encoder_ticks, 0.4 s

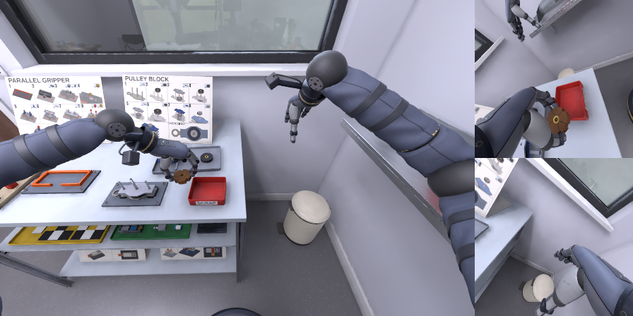R joints 88 29 -64 92 -124 95 -126, 619 -112 203, 0 0 -100, 100 0 0, 96, tips 15 -12 123, 21 106 124, 4 106 125, -13 107 122, -28 104 102. L joints 89 69 -84 116 99 -58 -12, 475 218 103, 0 0 -100, -54 84 0, 47, tips 15 -13 124, 24 -75 125, 6 -75 126, -10 -43 56, -22 -42 51. Torso joints 633. Base. Camera 134 10 492, 74 8 -66, 11 -99 0
3044,2377,1317,3100,640,3126,617,96,15,-12,123,21,106,124,4,106,125,-13,107,122,-28,104,102,3060,2833,1092,3369,3174,1383,1911,47,15,-13,124,24,-75,125,6,-75,126,-10,-43,56,-22,-42,51,633,0,0,2048

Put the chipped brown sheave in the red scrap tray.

3045,2376,1317,3100,641,3128,618,96,15,-12,123,21,106,124,4,106,125,-13,107,122,-28,104,102,2976,2673,1093,3253,3269,1365,1607,32,15,-27,123,23,-66,124,6,-66,123,-11,-42,57,-22,-42,51,633,0,0,2048
